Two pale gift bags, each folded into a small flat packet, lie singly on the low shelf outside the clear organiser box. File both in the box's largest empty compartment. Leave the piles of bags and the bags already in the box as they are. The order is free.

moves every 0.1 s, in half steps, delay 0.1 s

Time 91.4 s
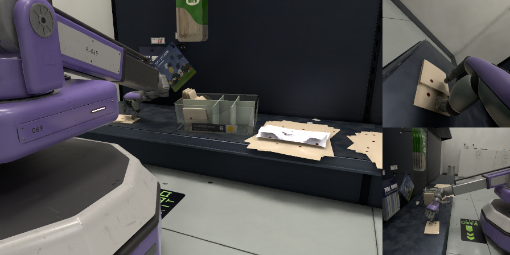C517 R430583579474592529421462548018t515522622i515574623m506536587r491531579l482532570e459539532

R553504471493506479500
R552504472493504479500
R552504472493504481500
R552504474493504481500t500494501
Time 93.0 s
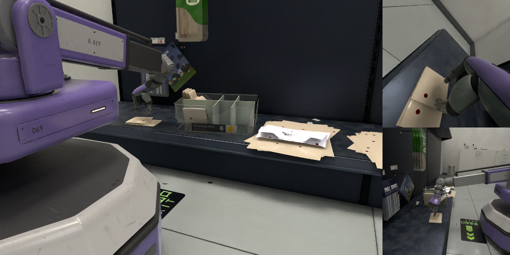C517 R444578569500600507410497543019t515521622i515574623m506536587r491531579l482532570e462523534

R475500500482480496500
hold
R497498499498498501500
hold
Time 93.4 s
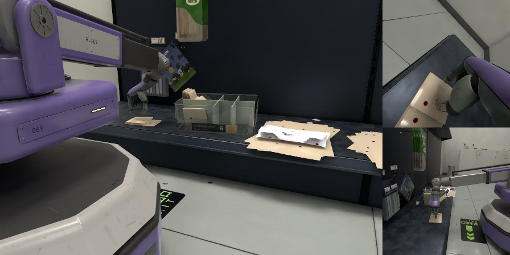C517 R440578569502600499406502535019t515521622i515574623m506536587r491531579l482532570e460522540

hold
R507514502500508500500
R513528506500514500500
R512536504500514500500
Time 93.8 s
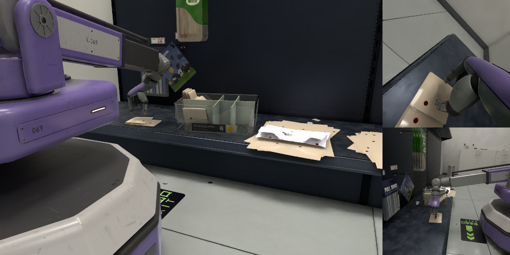C517 R441580570501600499407501537019t515521622i515574623m506536587r491531579l482532570e460523540

R505528502
R502518499
R502508499502498499500
R504502492500492500500
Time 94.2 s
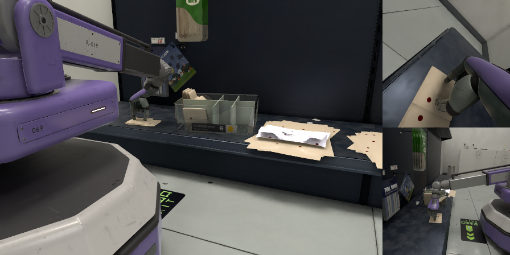C517 R442585570501600499409501541019t515521622i515574623m506536587r491531579l482532570e461528539

R507500485500482500500i500500499
R516500478500472500500i500500499
R520500472500464500500
R521500468498460501500
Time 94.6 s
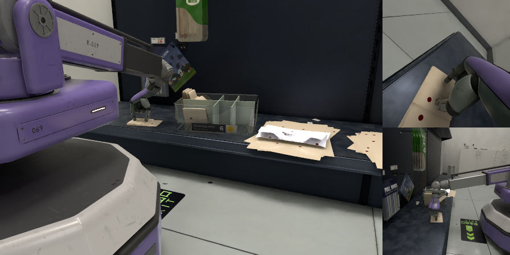C517 R444585567501600500404501529019t515521622i515574623m506537587r491531579l482532570e462528540

R520500466498458501500t501506499i501496500r500500499
R521500468498460501500t501514497i501488499m501498496r500499496l501500497
R522500467498460501500t502521494i502480497l501499496
R522500467498458501500t501515496i501485498m500498496r500499496l502499496
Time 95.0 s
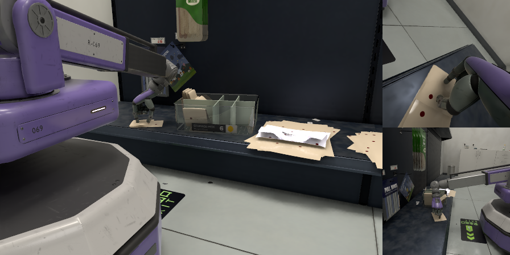C517 R448585561501600499400501504006t515530620i516567622m506535584r491531577l482532568e466529541

R521498468497458499500t500505499i500495499m500498496r500499496l501499496
R521498468497460499500t499497502i499504501m500498496r500499496l501499496
R520498466497460499500t499482505i498519503m500501503r500501503l499502505
R520498466497460499500t499482503i498522502m500503505r500501503l499502505
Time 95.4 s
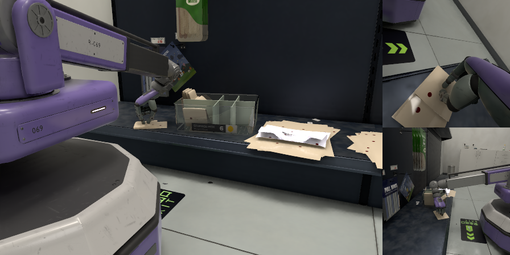C517 R451585555502600499403501477000t516538619i516560621m507533580r492530573l483530563e468529542

R521498468497458499500t500484502i499520501m500503505r500501503l499502507
R521500468497458499500t500489501i500513500m500501503r500501502l500501502
R521500468497460499500t500493501l500500502
R521500468497460499500t500499500i500502499m500500501
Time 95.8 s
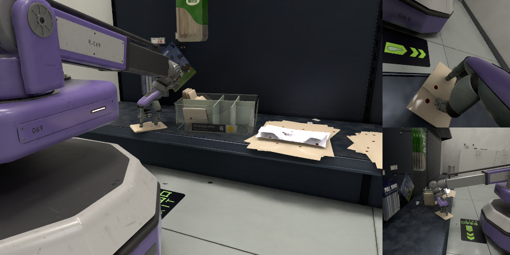C517 R455585549502600499413501452025t515519622i515582623m507536586r492531578l482532569e468529543

R521500468497460499500t500503500i500498500
R521500468497460497500i500496500
R519498468499460496500i500494500
R516498473499466498500t500502500i500493500
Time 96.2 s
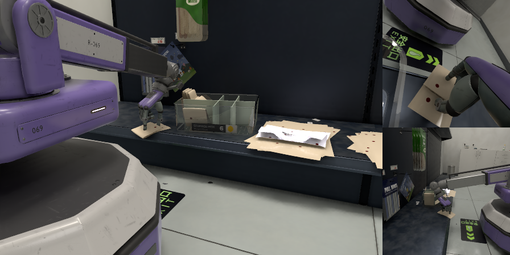C517 R459585543504600498428501431024t515520622i515581623m507536587r492532578l482532570e467529542

R512498479499474498500i500494500
R506490487499486498500i500495500
R502478493i500496500
R498462494508500497500i500498500
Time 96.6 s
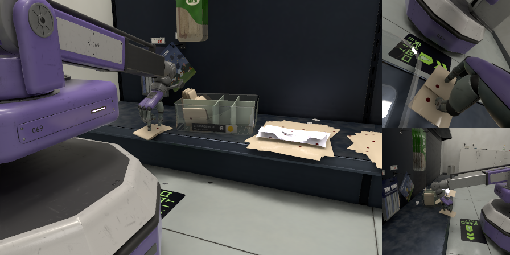C517 R461584539505600499439502420018t515521622i515574623m507536587r492532578l482532570e465527541

R497456491516502497500
R492466484527506493500i500501500
R490482478535506490500
R489496474538506489500t500499500
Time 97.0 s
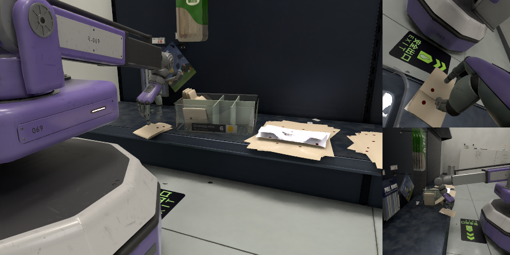C517 R460578537509599513438516424018t515522622i515574623m507536587r492532578l482532570e462519530

R489500474540506488500
R490504476542506488500
R489504474542504486500
R489504474541502484500
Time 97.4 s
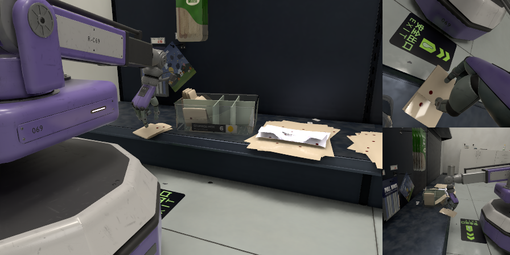C517 R459578534517592535437538432019t515521622i515574623m507536587r492532578l482532570e457516517

R487506475538500483500
R487506475538500483500
R487506475540500480500
R489506474540498480500
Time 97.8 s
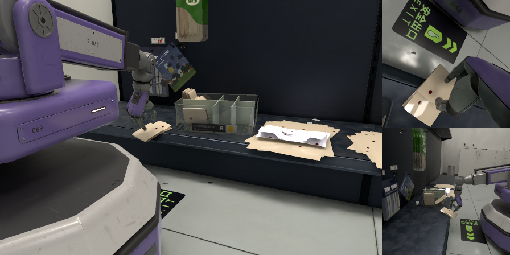C517 R457579530527578557443561445019t515521622i515574623m507536587r492532578l482532570e450517498

R490506476535498479500
R492504484523498486500
hold
hold
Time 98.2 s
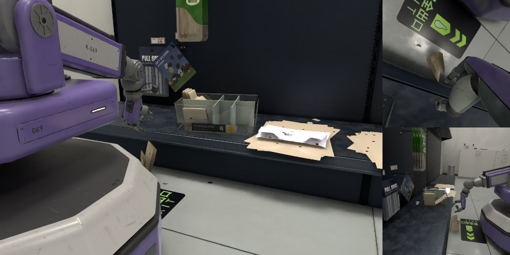C517 R455580527535561571451576458019t515521622i515574623m507536587r492532578l482532570e442520483

hold
hold
hold
hold
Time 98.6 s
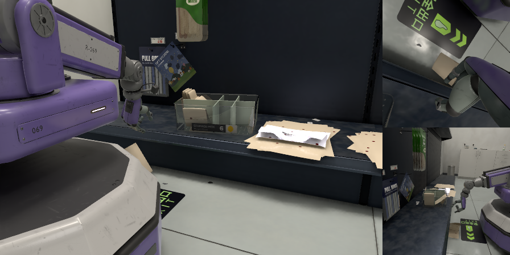C517 R455580527535561571451577458019t515521622i515574623m507536587r492532578l482532570e441520482

hold
hold
hold
hold
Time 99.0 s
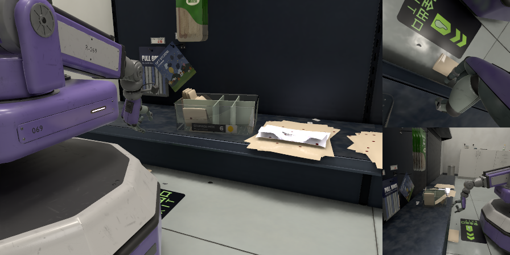C517 R455580527535561571451576458019t515521622i515574623m507536587r492532578l482532570e441520482

R515496499500516500500
R528494501498532501500
R534492501498542501500
R533492497497542499500
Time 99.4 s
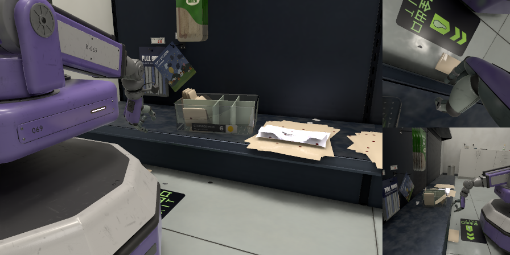C517 R459579527543562566446576464019t515521622i515574623m507536587r492532578l482532570e442519483

R532492493497542499500
R530492494497542499500
R527492493496542501500
R526492491496544501500
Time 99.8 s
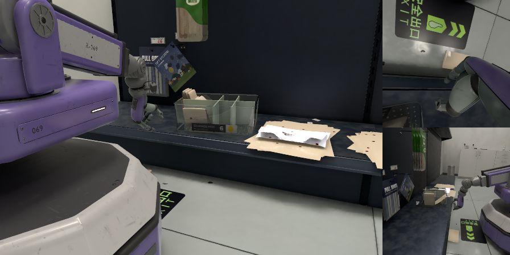C517 R465578526559563550438576478019t515521622i515574623m507536587r492532578l482532570e443518486

R524492490496544499500
R521492488497544499500
R520492489498542501500
R517492488498542501500
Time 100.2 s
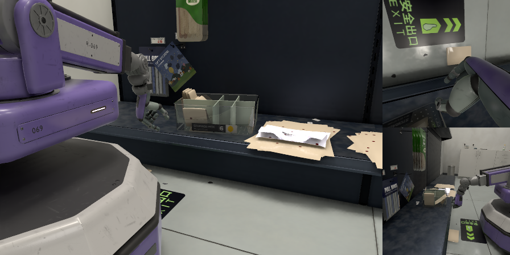C517 R470577523571564530434575495019t515521622i515574623m507536587r492532578l482532570e445517489

R514492487496542501500
R512492485496542501500
R510492486496542501500
R508492487498542501500
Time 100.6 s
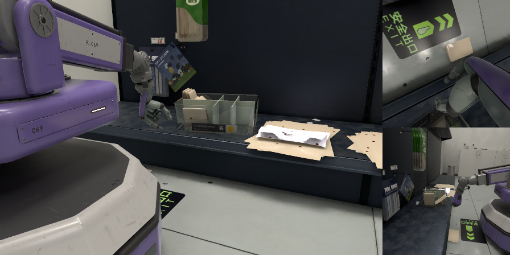C517 R473576520575565508434574512019t515521622i515574623m507536587r492532578l482532570e446516492

R504492488498542501500
R502492487497542503500
R500494487497544503500
R499494484496542501500
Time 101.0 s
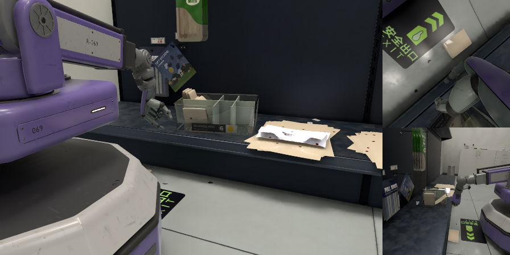C517 R474575516574566486439574528019t515521622i515574623m507536587r492532578l482532570e447515495

R495494480498542501500
R490496478496542501500
R488498479496542501500
R487498479496542501500
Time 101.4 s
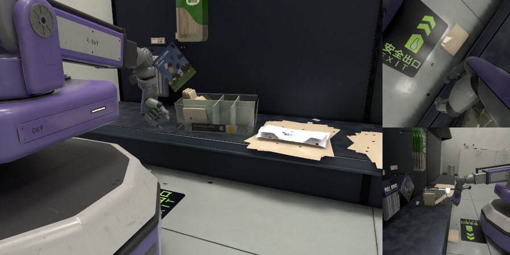C517 R472574512566566465448574542019t515521622i515574623m507536587r492532578l482532570e448515497

R485498480496542501500
R483498481496542501500
R479498482496542501500
R477496483496544501500
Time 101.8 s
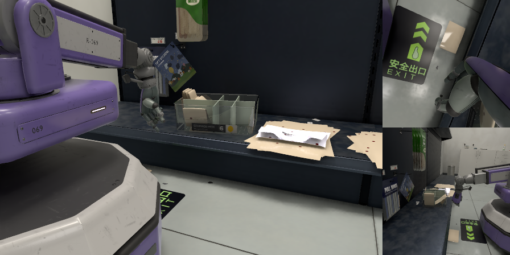C517 R469574507554565447461575553019t515521622i515574623m507536587r492532578l482532570e448515498

R476496485496544501500
R475498488497542503500
R473498490497542503500
R471498491497542503500
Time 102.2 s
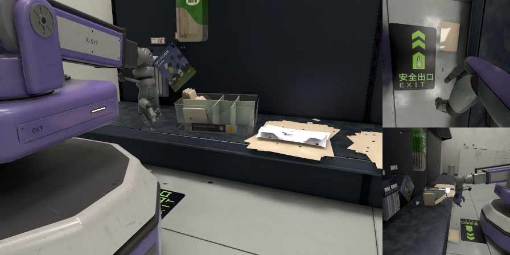C517 R463574504536565433477576560019t515521622i515574623m507536587r492532578l482532570e448515499

R470496493497542503500
R469496496499542503500
R468496498499542503500
R468498500497542503500
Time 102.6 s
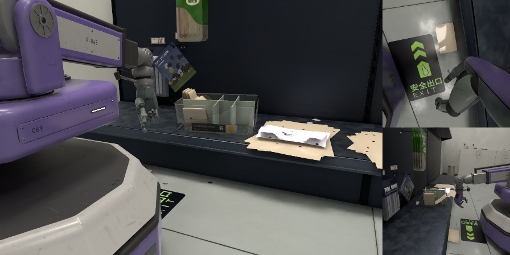C517 R457573503514564424493577564019t515521622i515574623m507536587r492532578l482532570e448515500

R468498505497542503500
R468498507499544503500
R467496509499542504500
R470496510499542504500
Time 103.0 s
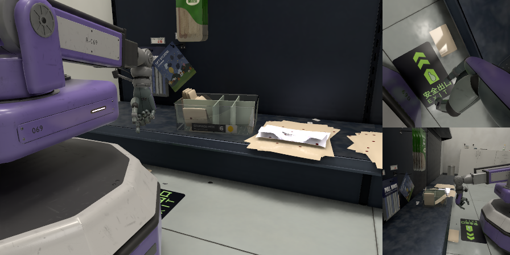C517 R450573504492563423510578562019t515521622i515574623m507536587r492532578l482532570e448515501

R469496515499542504500
R471498514499540504500
R480498511499526503500
hold
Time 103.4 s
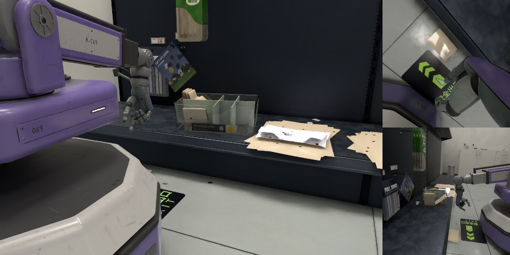C517 R443573507470562427523579557019t515521622i515574623m507536587r492532578l482532570e448515502

hold
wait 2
Rt515505501i500508500m499503504r500500501
Rt540526494i502533494m497525528r498507516l499501505
Rt550546479i506552481m496572534r493545539l492520526
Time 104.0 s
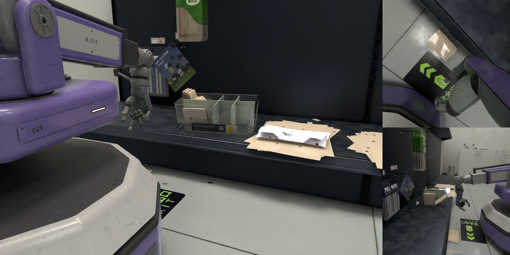C517 R443573507468561428524579556020t519521623i515576623m506537588r492532579l482532570e448515502

Rt535561463i506549475m497596511r492584529l481558529
Rt501561456i509531478m501583482r494592499l477577507
Rt487539471l486561488
Rt486517488i505507493
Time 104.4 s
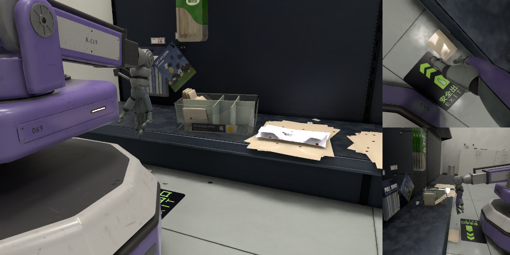C517 R443573507468561428524579556032t572586587i522633600m503632612r483611615l464586602e448515502

Rt492505498m500506494r500509492l501510492
Rt496502500r499507492l501506494
R500508500e502512499
R500524500i500501499e502528499
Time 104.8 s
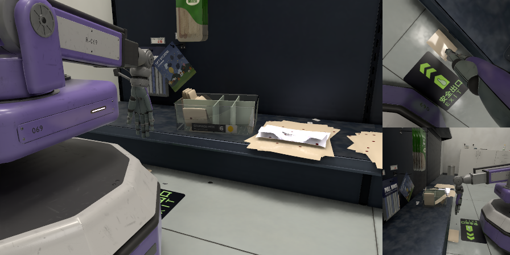C517 R443573507468561428524579556026t557603574i527640593m504650597r483638596l460618584e448515502

R499542498500502500500i499500500r500501499e502544499
R499550498t501500500e502552499
R500550500e502554499
R500540500t499500500i500500499e501542502
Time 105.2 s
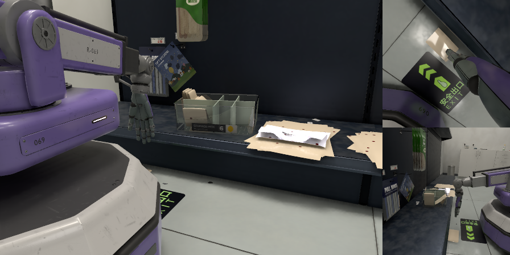C517 R443581507468561428525579556026t557604575i526640592m504650597r482641593l461620582e448524502

R500522500t497501500
Ri501500500
Rt499501500
Rt501500500
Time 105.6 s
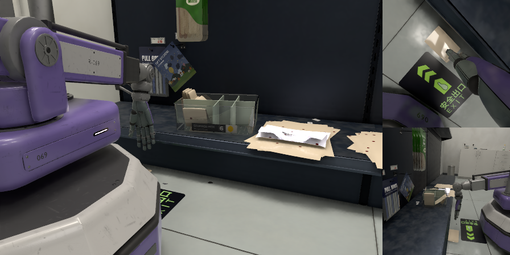C517 R443585507468561428525579556026t554604575i527640592m504650597r482641593l461620582e448527502

hold
Rt501500500
R496506501501500502500t502499500
R490526508496502508500t499500500
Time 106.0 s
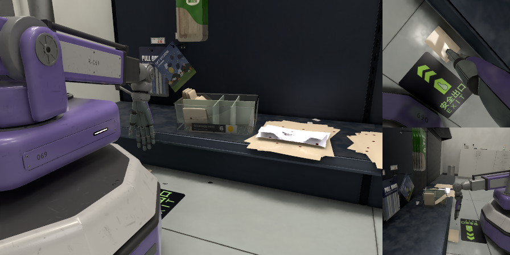C517 R443585507468561428525579556026t556604574i527640592m504650597r482641593l461620582e448527502

R484546514493504511500
R481556517490504514500t499500500
R482556517491504511500
R487552513494504508500
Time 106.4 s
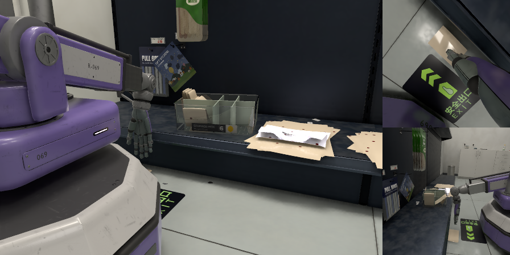C517 R439594510462555426520583552026t555604574i527640592m504650597r482641593l461620582e449535507

R493550511
R498546507501502502500
R502538506
hold
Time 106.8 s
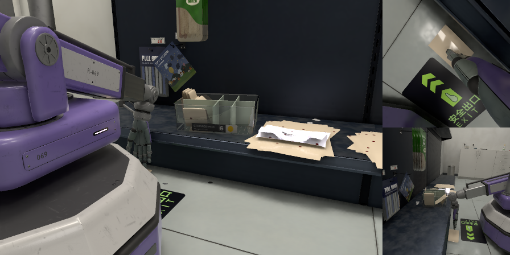C517 R438603511459552425518585549026t555604574i527640592m504650597r482641593l461620582e450544511

R501506502
hold
R499498498500500500500
R499498498
R500502500
R500508500
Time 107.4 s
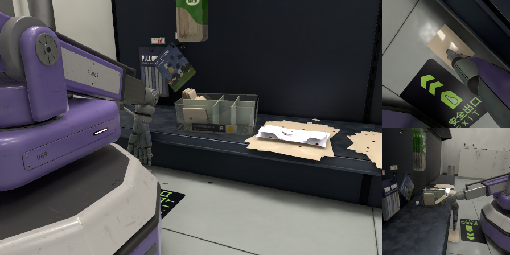C517 R438605512459552425518585550026t555604574i527640592m504650597r482641593l461620582e450547511

R500510500
R500512500
R500512500
R500512500
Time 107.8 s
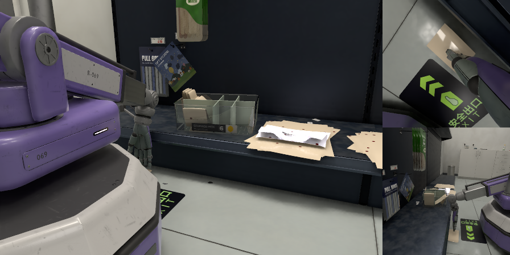C517 R438607512459552425518585549026t555604574i527640592m504650597r482641593l461620582e450549511

R500510500
R500512500
R500512500
R500510500
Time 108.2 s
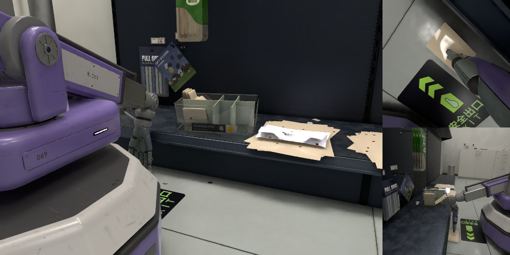C517 R438609512459552425518585550026t555604574i527640592m504650597r482641593l461620582e450551511

R499496498
Rm501501498
hold
hold
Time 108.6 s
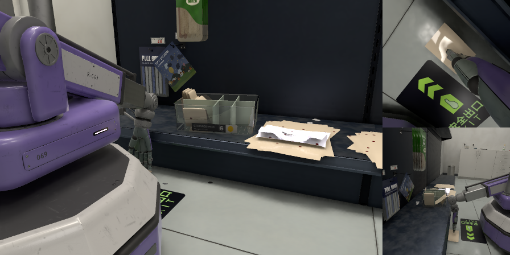C517 R438610512460554426519584550026t555604574i527640592m504649597r482641593l461620582e450550511

Rm500501499
hold
Rm500501500
hold
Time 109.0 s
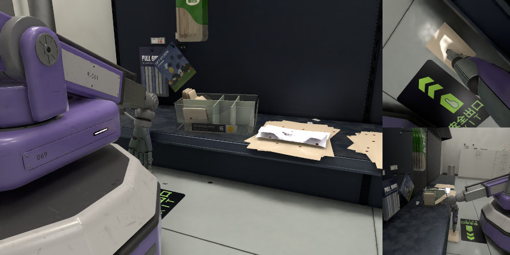C517 R438610512459553426519585550026t555604574i527640592m504650597r482641593l461620582e450551511

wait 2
Rm500501498
hold
R506500498m500500499
R513500494498500501500
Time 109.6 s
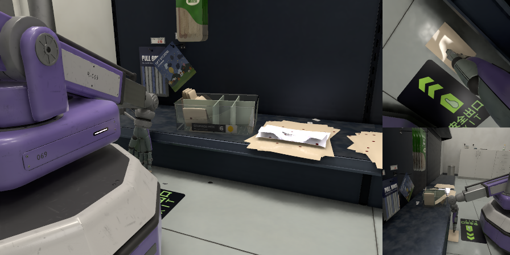C517 R438610512459553425519585550026t555604574i527640592m504650597r482641593l461620582e450551511

R522500490
R528500484m499501499
R540500480499500498500
R548500475499500496500m498501499
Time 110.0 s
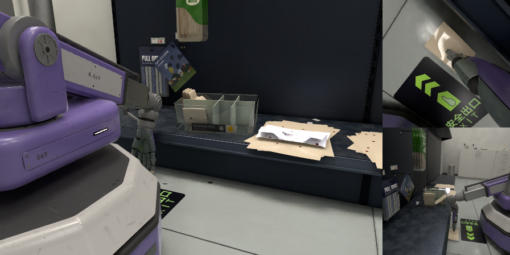C517 R442610510459552425518585550026t555604574i527640592m506650596r482641593l461620582e453551510

R553502471499500496500m497500500
R557502470499500496500
R557502470498500494500m497500500
R555500470497500492500
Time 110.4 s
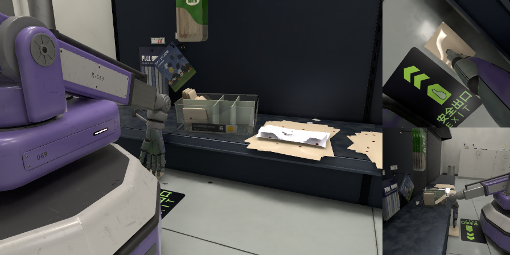C517 R452610505460554425520584550026t555604574i527640592m506650596r482641593l461620582e460551505

R547500476m496500500
R536500481497500497500
R520500489
R509500495m499500501
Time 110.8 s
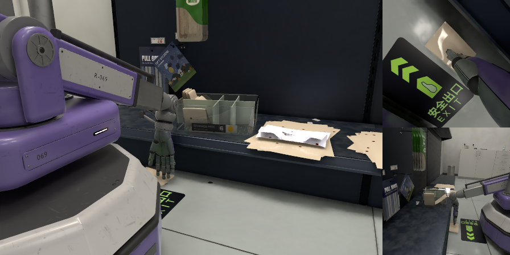C517 R460610500462554425523584549026t555604574i527640592m503650596r482641593l461620582e466550502

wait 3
Rm499501499
hold
Rm499501498
hold
hold
R500500500499500498500
Rm499500498
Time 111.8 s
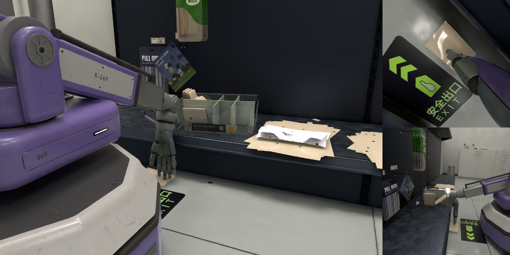C517 R461610500462554425523584549026t555604574i527640592m504650597r482641593l461620582e466550501

Rm499500498
R500500500498500501500
R501500497m499499499
R511500494m499498501
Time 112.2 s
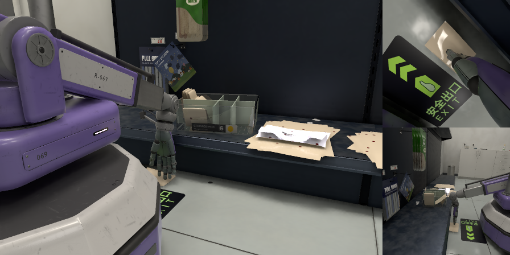C517 R461610500463554425524584549026t555604574i527640592m504650596r482641593l461620582e466550501

R521500488499500498500m499500501
R534500482m499501500
R545500476497500497500m499500501
R558500472
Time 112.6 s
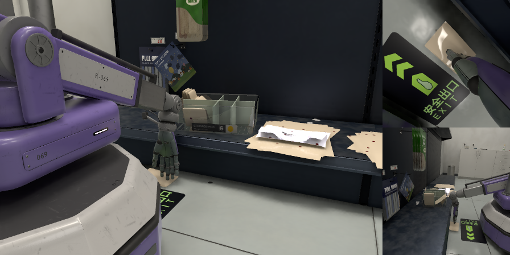C517 R466610498464554424524584549026t555604574i527640592m504649596r482641593l461620582e471550499

R564500472495500498500m499499502
R569498468
R571498467496500499500m499501500
R575498466m499501499
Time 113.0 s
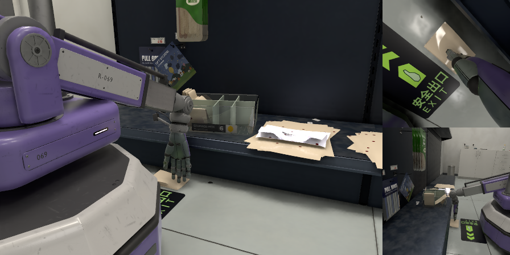C517 R476610493464554424525584547025t555604574i527640592m505648599r482641593l461620582e478551496

R577498465496500501500m499501498
R579498464497500503500m498501498
R576498463m498502497
R576500463499500503500m498501498
